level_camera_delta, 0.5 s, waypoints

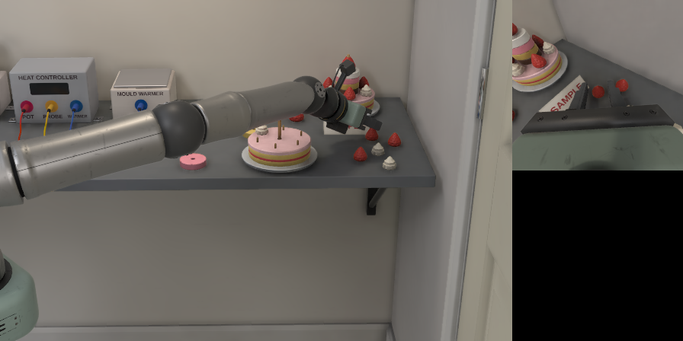R 240 686 1677, 65 50 57, 66 -1 -75, 37. Camera 733, 0 43 90, 100 1 0

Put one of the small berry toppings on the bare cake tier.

R508530507500500500500
